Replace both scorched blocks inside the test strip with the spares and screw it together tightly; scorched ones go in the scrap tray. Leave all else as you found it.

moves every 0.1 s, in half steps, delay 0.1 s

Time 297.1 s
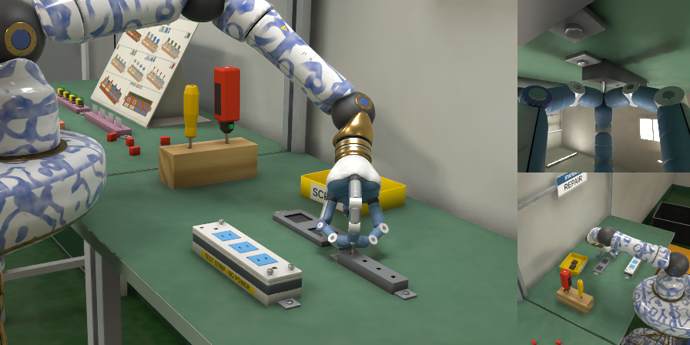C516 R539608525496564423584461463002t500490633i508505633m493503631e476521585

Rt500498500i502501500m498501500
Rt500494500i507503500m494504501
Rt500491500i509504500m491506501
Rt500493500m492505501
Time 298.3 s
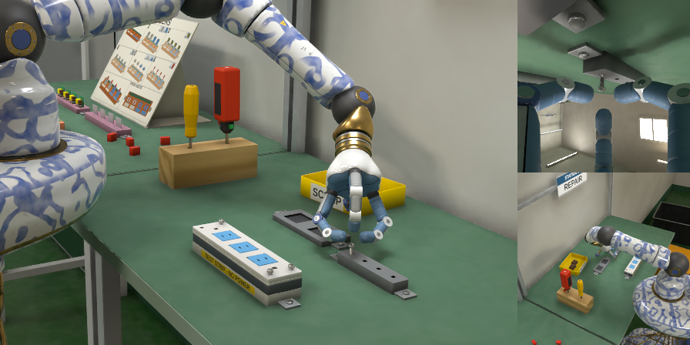C516 R539605526496564423584461463024t500480633i517510633m483510632e475519585

R500484507502500501500
R500486504507498504500
R500488500513494506500
R499490497521490508500
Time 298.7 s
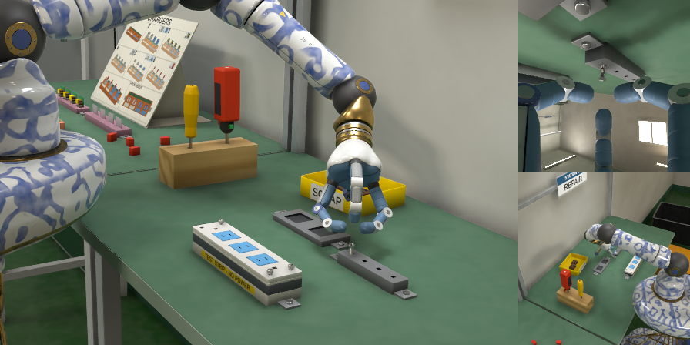C516 R539602528496567425585464462024t500480633i517510633m483510632e474516585

R500486496524488510500
R500484496528486512500
R499482495532484513500
R499482495535482512500
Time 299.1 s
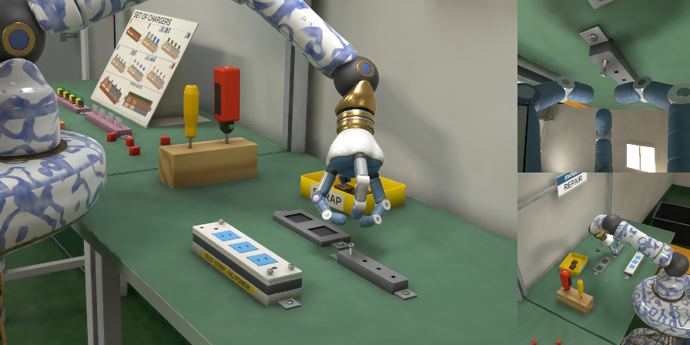C516 R539599527497579438591477465024t500480633i517510633m483510632e475505579

R500482496534480509500
R500482496533480508500
R500482493533480508500
R500482493533480508500
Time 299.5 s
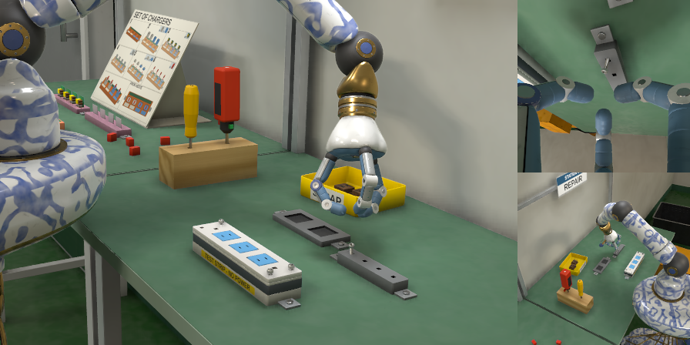C516 R539596527498591458596491475024t500480633i517510633m483510632e475492566

R500484493534480506500
R500484496535480505500
R500484493533478504500
R499486495529480502500
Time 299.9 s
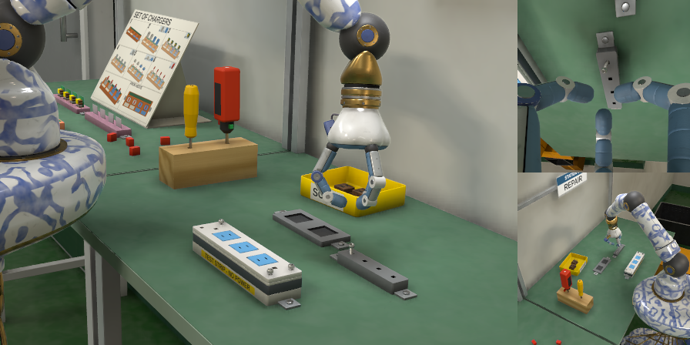C516 R539593526499598481599499489024t500480633i517510633m483510632e474484551

R500488496526484499500
R499490497521486501500
R499492497516490500500
R500496500
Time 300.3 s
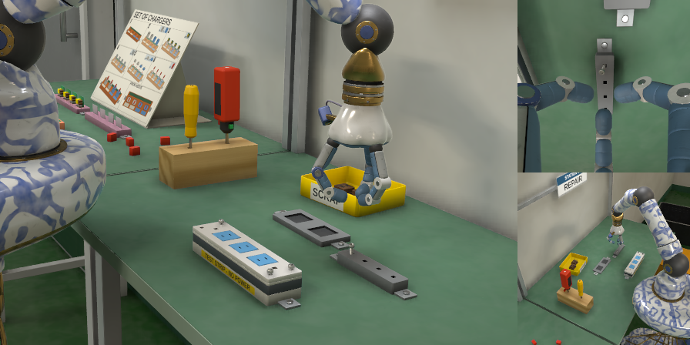C516 R538590525500600497600500501024t500480633i517510633m483510632e473481539

hold
R500500500
R500500500500500500500
Rm499500501
Rt500493506i506503506m493504507
Rt500477513i523513515m477513515
